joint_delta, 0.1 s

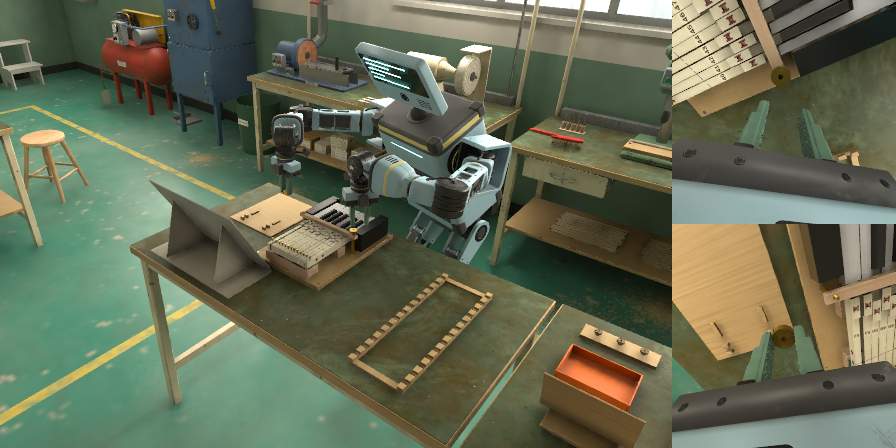R joints 118 40 -84 94 -89 97 -136, 538 -217 166, 1 0 -100, -18 98 -1, 25. L joints 122 32 -88 111 96 -93 148, 447 111 163, 0 1 -100, -94 35 1, 37. Torso joints 411. Base. Camera 1375 1307 1032, -49 -71 -50, -83 56 1

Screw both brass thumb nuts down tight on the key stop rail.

R486451497528497489332475 L486458489484479518629500 B500500500
